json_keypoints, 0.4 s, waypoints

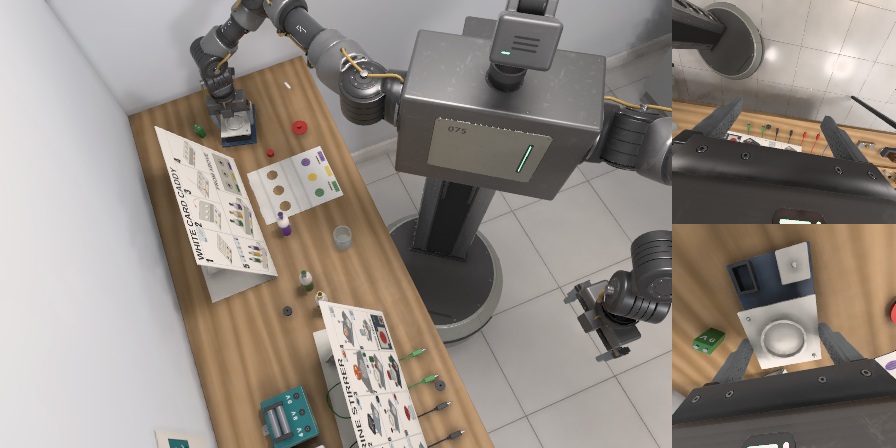R -87 -714 59, 0 0 -100, -36 93 0, 91. L 399 260 327, 0 0 -100, 83 55 0, 110. Base. Camera 730 -97 1338, -39 -16 -91, -25 97 -6
{"right": {"points": [-86.2, -713.8, 179.4, -66.5, -765.4, 59.2, -106.6, -661.8, 59.5]}, "left": {"points": [399.4, 259.6, 446.8, 453.6, 295.9, 326.9, 345.2, 224.2, 326.7]}, "base": [0.0, 0.0, 0.000]}

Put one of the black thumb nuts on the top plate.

{"right": {"points": [-85.1, -713.9, 180.9, -62.9, -771.4, 60.4, -108.2, -654.8, 61.3]}, "left": {"points": [399.6, 259.3, 446.9, 453.7, 295.6, 327.0, 345.3, 223.9, 326.8]}}
